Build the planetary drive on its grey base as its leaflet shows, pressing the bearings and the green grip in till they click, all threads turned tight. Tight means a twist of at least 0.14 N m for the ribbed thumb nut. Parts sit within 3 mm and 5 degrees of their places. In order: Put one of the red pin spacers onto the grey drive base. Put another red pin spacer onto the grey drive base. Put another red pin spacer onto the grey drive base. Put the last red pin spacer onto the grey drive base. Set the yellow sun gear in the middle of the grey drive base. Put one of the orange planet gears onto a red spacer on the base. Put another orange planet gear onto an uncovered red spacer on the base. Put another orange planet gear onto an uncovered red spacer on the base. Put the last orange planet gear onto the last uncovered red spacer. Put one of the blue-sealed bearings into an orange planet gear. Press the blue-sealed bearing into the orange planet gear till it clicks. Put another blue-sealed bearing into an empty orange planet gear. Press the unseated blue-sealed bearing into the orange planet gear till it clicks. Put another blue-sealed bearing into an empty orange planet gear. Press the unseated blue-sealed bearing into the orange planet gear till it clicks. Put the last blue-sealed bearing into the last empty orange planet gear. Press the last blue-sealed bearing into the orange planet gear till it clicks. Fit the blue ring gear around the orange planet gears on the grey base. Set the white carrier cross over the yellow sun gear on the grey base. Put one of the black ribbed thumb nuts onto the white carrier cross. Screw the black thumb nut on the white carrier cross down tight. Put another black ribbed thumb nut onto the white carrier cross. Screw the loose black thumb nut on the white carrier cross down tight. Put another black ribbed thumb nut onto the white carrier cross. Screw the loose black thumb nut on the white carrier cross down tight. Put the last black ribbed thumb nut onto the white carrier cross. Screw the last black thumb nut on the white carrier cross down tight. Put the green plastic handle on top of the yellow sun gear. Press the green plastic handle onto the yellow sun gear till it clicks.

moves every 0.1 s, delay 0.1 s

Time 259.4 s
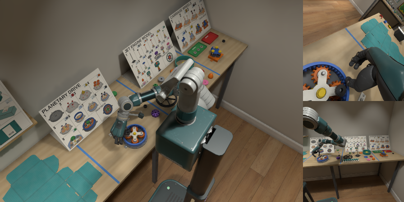C552 R457821434500600500460500409029t518526624i524571626m506571625r490540566l479539560e538770488

R511499521t499496501
R517499513t500496501
R518500502
R516500492
R513500485t502500500
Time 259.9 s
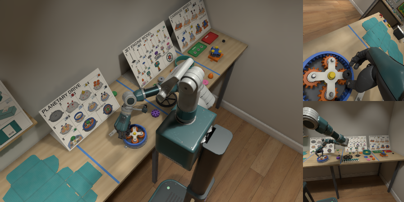C552 R461821443499600500460500409033t513523625i524571626m506571625r490540566l479539560e545767491

R505500479t504503500
R495500475t505507499
R485500477t504512499
R477500484t499517498
R476499501t493513498
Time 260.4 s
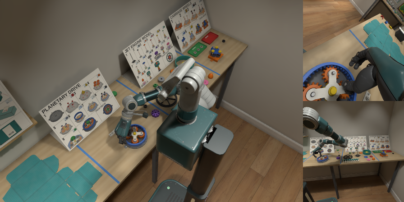C552 R463821434500600500459500409040t522516625i524571626m506571625r490540566l479539560e543770489

R484500515t495505499
R499500521t498498500
R511499521t499496501
R517499512
R518499503
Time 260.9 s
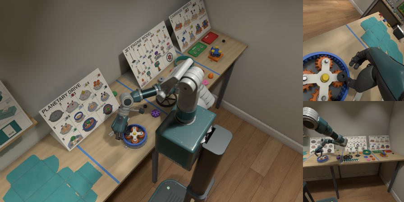C552 R458821442500600500460500409031t515525624i524571626m506571625r490540566l479539560e541769490

R515495502t501499500
R510490506
R505497505
R501508502
R500510499
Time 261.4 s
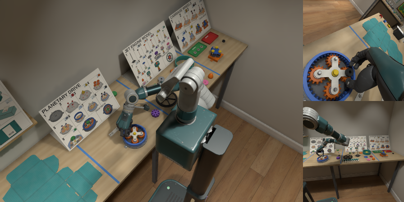C552 R464819445500600500460500409032t515523624i524571626m506571625r490540566l479539560e548766492

hold
R500500499
hold
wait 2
R500500498500493500500
R500501497500485500500
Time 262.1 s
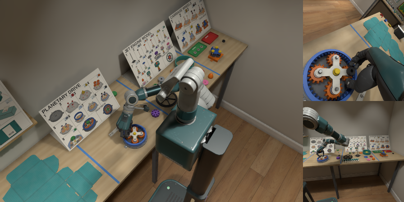C552 R464821445500600500461500408032t515523624i524571626m506571625r490540566l479539560e548767492

R500500497500474500500
R499500498500465500500t500503500i499495500m500497500
R499500499500461500500t500505500i499493500m500495500
R499499499500462500500m500495500
R500499499500470500500t500504500i500498499m500495500
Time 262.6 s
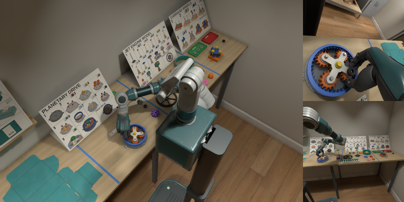C552 R463822444500600500516500401025t515527624i524567626m506567625r490540566l479539560e535767490

R500499499501481500500t500502499i500495498m500499499
R501500500501499500500t501511497i499490497m500495498r500500498l500501498e497497502
R501500500500517500500t502520493i498486496m500491496r500500497l501500497
R501500500500535500500t503529488i497481494m499487494l501501497
R501499499501548500500r500500497l501501497
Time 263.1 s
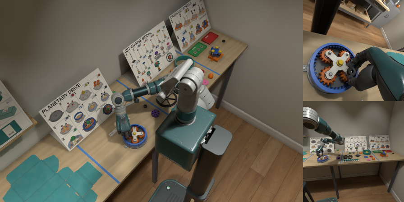C552 R464822444500600500522500402017t515532623i524565625m506563624r490540564l479539557e530765489

R502499499500555500500t504526490i497481494m500488495r500500497
R502499498500556500500t505523491i498483494m500489496l500500498
R501499498500555500500t505519493i498486496m500491497r500500497l500500498
R501499497500553501500t505514496i498489497m500494498l500500498e542519484
R502499497500554501500t505508498i498493498m501498499r500501497l500501498e540534468
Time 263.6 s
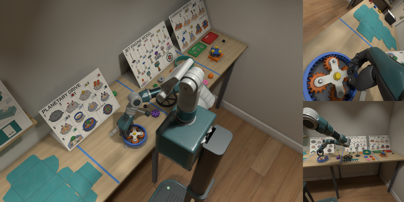C552 R464822445501600501432501427015t513532623i525564626m505562624r490540560l479540554e552767492

R502499497500555501500t504505499i498494498m501500500l500501498
R501499497500556501500t504503500i498495499
R501499497500555501500t503502500i499496499m500499500r500501499
R501499497500544501500t501502500i500498500r499500500
R501499498500530500500t499501500i501500500m500500499r500500501l500500501
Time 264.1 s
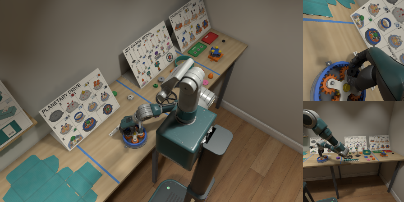C552 R465822444500600500401500515019t515530624i524564626m506564625r490541557l478541552e565786472

R501500499500509500500t499500500i500501500m500501500
R500500499501488500500t500499499i500502499m500501499
R500500499501468500500t501498500i500503500m500502500
R500500499500453500500t500496500i500504500m500504500
R500500500499448500500t500495500
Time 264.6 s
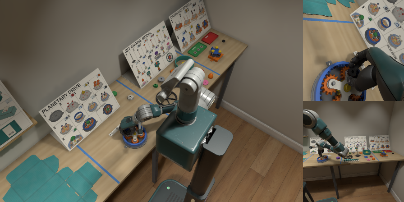C552 R465822444501600501400501499022t514529624i525567626m506566625r491541558l478541553e565786471

R499500500499448501500m500502500
R499500500499448501500t499496500m500499500e477475527
R499500500499448500500
R498499498499447500500t499499500i500501500m500499500r500499501l500499501
R498498498499446500500t501500501i499497500r500499508l501498506
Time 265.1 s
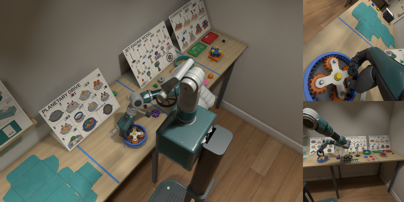C552 R464822445500600502444502417030t514524624i525569626m506568625r491541558l478541553e555771489

R499498498499445500500t501504501i499494500m500496501l501498507
R499499498499446500500
R499499498499455499500t501505500i500497499m500496500
R499499498500468499500t501505499i499495499m500499499r499500500
R501499499500488500500t501511496i499491497m500496497r500500497l500500498
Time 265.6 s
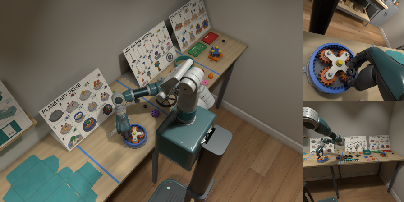C552 R463822444500600500525500403023t515528625i524566626m506564626r491540566l479539560e531768488

R501499500500509500500t502516495i498488497m500494497r500500497
R502500500501530500500r500500497l501500497
R502500500501545500500t503517494i498487496m500493497r500500497l501501497
R502499499500553500500m500494498r500500497
R502499498500556500500t505514495i498488496m500495498r500500497l500500498
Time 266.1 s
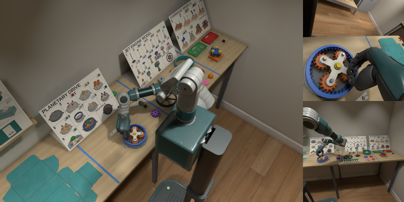C552 R464822445500600501491501400016t513533623i524565626m506562624r490540562l479540556e538769489

R502499498500555500500t505512496i498489496m500496498r500500497l500500498
R502499497500554500500t505510497i498490497m500497499l500500498
R502499497500554500500i498491497r500501497l500501498e538521478
R502499496500555501500t506510497l500501498
R502499496500555501500t506511497e524536457
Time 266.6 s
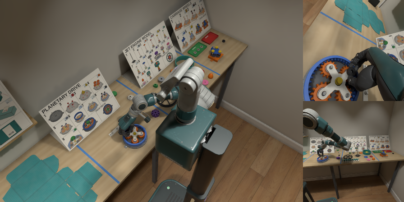C552 R464822445501600501412501453016t513532623i524564625m506562624r491540558l479540553e560774486

R501499496500555501500
R501499496500548501500t503505499i499496499m500498499
R501499497500536501500t499500500i501500500m500501500l500500501
R500499497500516501500t499499500i500501500
R500499498500494501500t501498500i500502500m500501500
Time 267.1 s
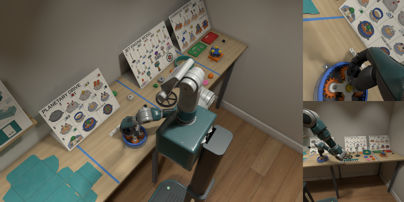C552 R465822444500600500404500528018t512531623i524565625m506563624r491541557l479541552e565791463

R500500498500473500500t501498500i499503500m500502500
R500500498500457500500t501497500i500503500m500503500
R500500499500449500500
R499500500499446500500t500497500
R499500500499446500500
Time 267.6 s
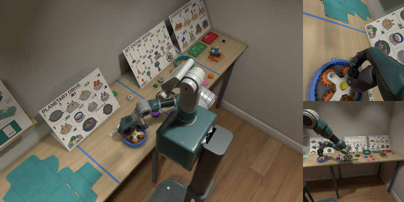C552 R465822444501600501406501466024t513528623i524569626m506567624r491541557l478541553e564781479

R499499501499446501500t499498500e470480521
R499499500499446501500r500500502l500499501
R498498498499445500500t502497501i500499500m500502501r500499504l500499505
R498499498499445500500t502503501i500494500m500497501r500500509l501499507
R498499498499445500500t502508501
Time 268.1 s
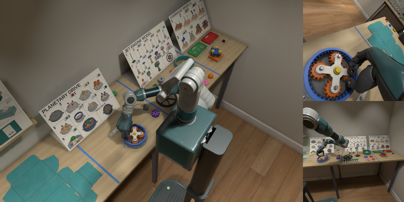C552 R464822445500600501478501402028t513525623i524568626m506568625r491540560l478540556e546770489

R499499498500453500500i500494500m500496500
R500499498500466499500t501503500i499500499m500495500
R501500499500486499500t500498500i499500499m500495500
R501500500501506500500t501507498i499492498m500498499r499500499
R502500500501524500500t501518494i499487497m500495497r499500497l500500497
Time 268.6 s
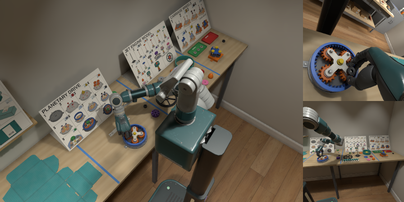C552 R463822444500600500535500406020t515530624i524567625m506562626r491541566l479539560e528768487

R502500499500539500500t503527490i498483495m499489494
R502500499500548500500t505530487i497482494m499486493r500500497
R502499499501550500500t509532485i496481493m499484492r500500497l501500498
R501499498501551500500l501501498
R501499498500551500500t514531486r500500497l501501498
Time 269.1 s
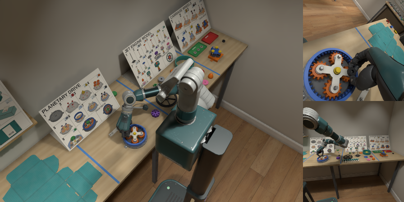C552 R464822445501600501462501407013t507535622i525563625m505562624r490540562l479540556e546771489

R501499498500551501500t516530486m500485493r500500497l500500498
R501499498500550501500
R503499497500550501500t519529487m500487494r500501497l500500498
R504499495500550500500t519526488i496481492m500491496l500501498e520531464
R504498493500543500500t519522490m500497499r500501498l500501498
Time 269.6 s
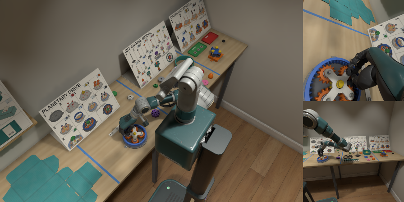C552 R464822446500600500403500474003t507541621i524564626m505554621r490541558l479540553e563776483

R504498491500531500500t510519492i497482494m500497499r500501498l500501498
R503498491500518500500t510515494i498483495m500497499
R503497490500507500500t510513496i498485496m500497500r500501499l500501499
Rt510509498i498486496m500498500r500502499
Rt510503500i497489497m500498500
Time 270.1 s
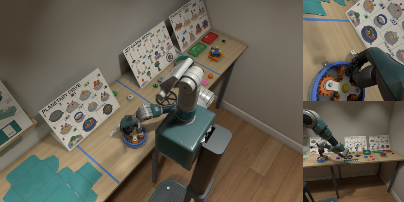C552 R464821446499600501401499514000t507548619i525562626m505557623r490542556l478542551e566787470

Rt509497502i498491497m501498499
Rt509495503i498493498m501500500r499500501l500499501
Rt508486505i499499499m500505501l500500503
Rt508478505i500506499m500510501r500498505l501498507
Rt508476505i500507499m500510501r500497508l501498507
Rt510471506i500507500
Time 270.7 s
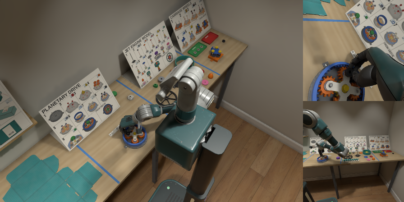C552 R464821446499600501401499514001t507547619i523564626m506563625r490543557l478541554e566787470

R505502492t512468506i500504500r500499505l501499503
Rt514465506i500501500m500501500
Rt512481502r500500502
Rt502490501
Rt496506500
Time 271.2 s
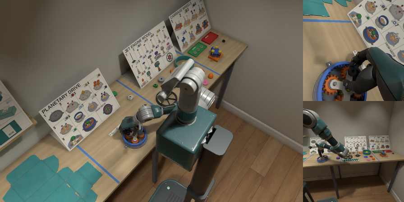C552 R465822444500600500401500513041t520514625i524570625m506570625r490540565l479539560e566787470

Rt495511500
Rt495512499
Rt494512499
Rt494510499
Rt496506499
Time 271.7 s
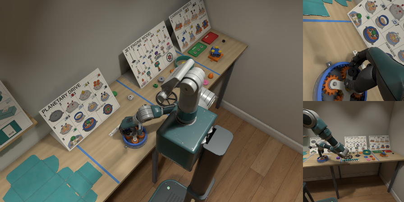C552 R465822444500600500401500514035t518521625i524570625m506570625r490540566l479539560e566787470

Rt498503499
R500500499500495500500
R499500499500487500500t501497500
R499500499500475500500t502496501
R499500499500463500500t502497501
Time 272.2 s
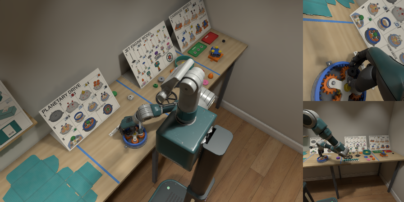C552 R465822444500600500400500505027t513528623i524570625m506570625r490540566l479539560e565785473

R500500500500456500500t501504501i500494500m500494500
R500500501500454500500t500508500i500489500m500489500
R499500500499460501500t500508498i500496499m500496499r500500499l500500499
R499500499499471501500t501519494i499491497m499491496r500500497l500500498
R500500499500483500500t501531486i498486494m499488493l501500497
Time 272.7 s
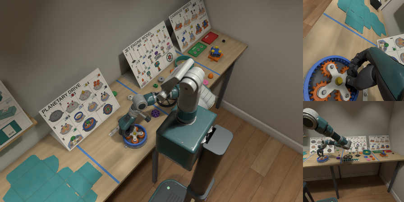C552 R464822444500600501423501436019t517530624i524564626m506564626r490540566l479539560e558771488

R500500498500493500500t501531486i498484494m499486493r500500497
R500500498500503500500i497483494m500486494r500500497l501501497
R500499497500513500500t500529487
R500499497500525500500r500500497l500500498
R500500498500537501500r500501497l500500498
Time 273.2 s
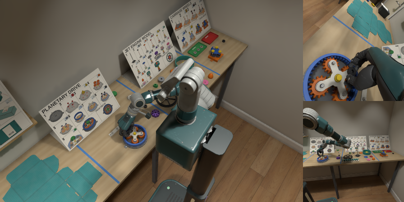C552 R465822445501600501427501431016t517533623i524564625m506563624r490540561l479540555e557770489

R500500499500544501500e522524475
R500500499500547500500t508530486i497486495r500501498l500501498
R499499500501541500500
R499499501501530500500t512530487m499484493r500501498l500501498
R500499501501517500500
